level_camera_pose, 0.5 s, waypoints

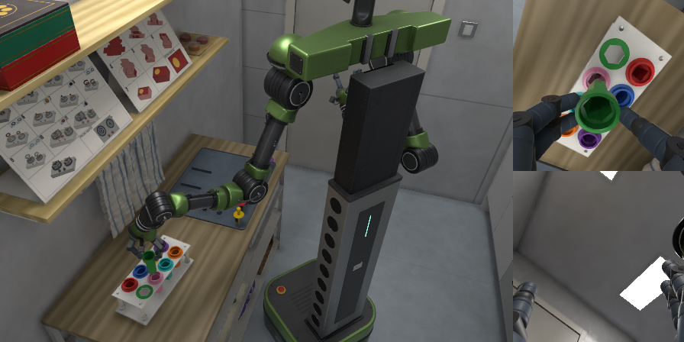R 376 770 1622, -9 -98 17, 49 -19 -85, 126, tips 0 -75 146, 12 74 147, -12 74 147. L -355 1121 926, 1 100 1, -100 1 -6, 39, tips 0 29 146, 12 -28 147, -12 -27 147. Base. Camera 2122, 1 63 78, 100 -1 0
R594693655491402517549481415126t500500500i500500500m500500500 L411780481501600501400501494039t500500500i500500500m500500500 B500500500

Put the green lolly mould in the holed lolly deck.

L405789467500600501402501478025t500495499i500503499m500503499
